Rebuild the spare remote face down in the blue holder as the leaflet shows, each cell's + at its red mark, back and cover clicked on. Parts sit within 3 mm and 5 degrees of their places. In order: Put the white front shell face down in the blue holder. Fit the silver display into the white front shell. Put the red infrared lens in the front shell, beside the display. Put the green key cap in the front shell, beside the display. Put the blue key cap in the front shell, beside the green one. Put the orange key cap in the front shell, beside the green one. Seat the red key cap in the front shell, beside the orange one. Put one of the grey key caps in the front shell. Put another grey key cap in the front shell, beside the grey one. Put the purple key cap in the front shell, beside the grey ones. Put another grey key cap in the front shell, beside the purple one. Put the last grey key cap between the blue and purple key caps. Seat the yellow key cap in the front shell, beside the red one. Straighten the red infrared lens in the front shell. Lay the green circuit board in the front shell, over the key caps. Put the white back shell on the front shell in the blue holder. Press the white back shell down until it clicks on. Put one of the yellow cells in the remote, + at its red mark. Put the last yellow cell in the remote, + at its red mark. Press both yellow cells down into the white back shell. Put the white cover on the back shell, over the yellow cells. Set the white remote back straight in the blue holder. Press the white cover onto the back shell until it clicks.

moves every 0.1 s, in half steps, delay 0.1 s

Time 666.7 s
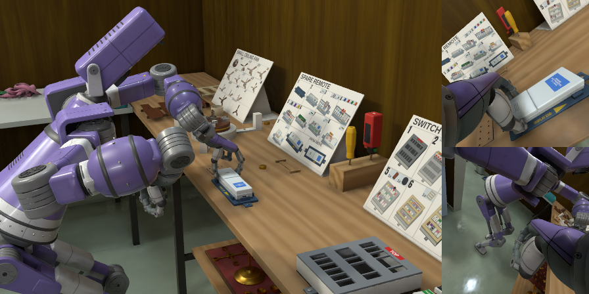C519 R457637526500600500449500586000t518541604i523551606m507545562r490543556e404607499 L502660645502600500406502467059t515492625i524418625m507418626r490458557e449595705

Rm500501501r500500499 Lr500501505
Rm500499504r500499502 Lr500501505
Rt501505498i501495498m500499505r500498504 Lr500501504
Rt502514492i503487491 Lt500499500
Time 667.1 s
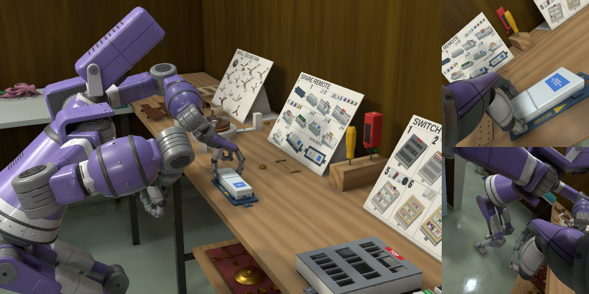C519 R457637526500600500449500586000t518539604i520553607m507544565r490542557e404607499 L502660645502600500406502467061t515492625i524415625m507416626r490460564e449595705

Rt503520487i504482486m500500501r500500501 Lr500500502
Rt502515490i503486490m500500497r500501498
Rt502511493i503490493
Rt502506496i502494496r500501498 L500494500
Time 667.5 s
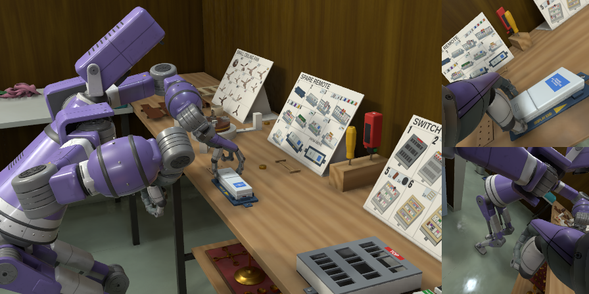C519 R457637526500600500449500586000t517541604i519551606m507544564r490543557e404607499 L502660645502600500406502467061t515491625i524415625m507416626r490460566e449595705

Rt501501499i501498499m500501497r500501498 L500484500
Rt500497501i500502501r500501498 L499478499499500501500
Rt499497501i497503502m500501500r500500499 L497478497498500504500
Rm500499504r500499502 L499484499
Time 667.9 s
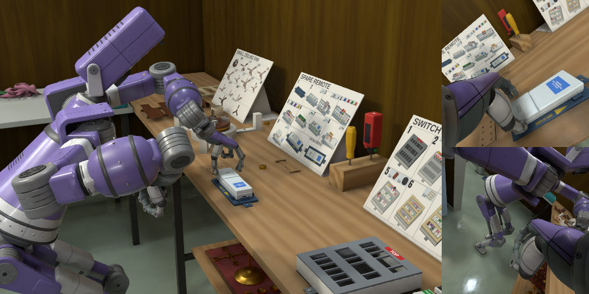C519 R457637526500600500449500586000t518539604i520553607m507545561r490544555e404607499 L501656645501600500406501467061t515491625i524415625m507416626r490460566e449594706

Rt500505498i500495497m500499505r500498504
Rt502514492i502487491m500499504
Rt503520487i504482486m500500501r500500501 L500500500
Rt503515490i503486490m500500497r500501498 Li500501500m500501500
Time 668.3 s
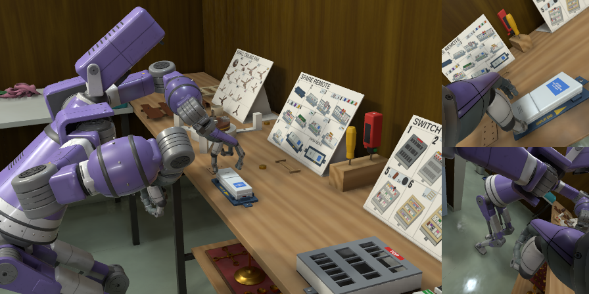C519 R457637526500600500449500586000t517541604i520551606m507544566r490542558e404607499 L501655645501600500406500466061t515491625i524415625m507416626r490460566e449593706

Rt502510493i503490493 Lt500494500i500507500m500507500
Rt502506496i502494496r500501498 Lt500489500i500512500m500512500
Rt501501499i501499499m500501497r500501498 Lt500489500i500512500m500512500
Rt500496501i499503501r500501498 Lt500489500i500512500m500512500
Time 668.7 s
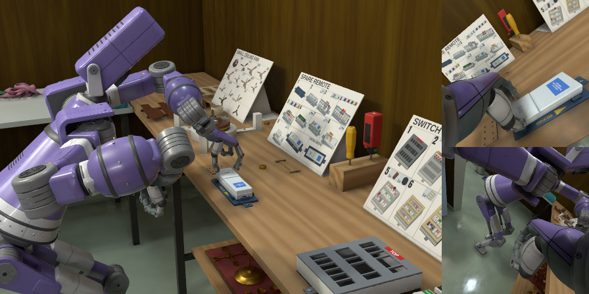C519 R457637526500600500449500586000t518541604i523551606m507544562r490543556e404607499 L501655645501600500406500466041t515482625i524426625m507426626r490460566e449593706

Rm500501500r500500501 Lt500490500i500505500m500506500
Rm500499504r500499503 Lt500497500i500505500m500504500
Rt501505498i501495498m500499506r500498504 Lt500496500
Rt502514492i503487492 Lt500496499i499504500m499503499r500500499
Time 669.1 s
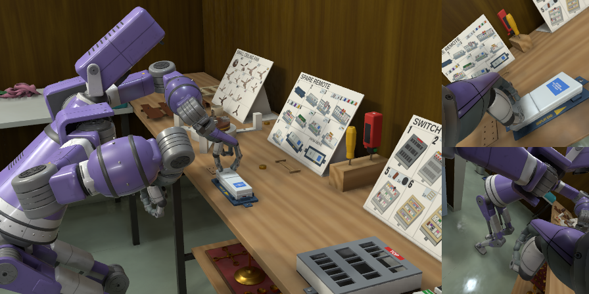C519 R457637526500600500449500586000t518539604i520553607m507544565r490543558e404607499 L501655645501600500406500466027t515475625i524433625m507433626r490460566e449593706

Rt503520486i504482486m500500501r500500501 Lt500498500i500501500m499500500r500500499
Rt502516490i503486490m500500497r500501497 Lr499500500
Rt502511493i503490493r500501497 Li500499500m500499500r500500501
Rt501506496i502494496m500500497
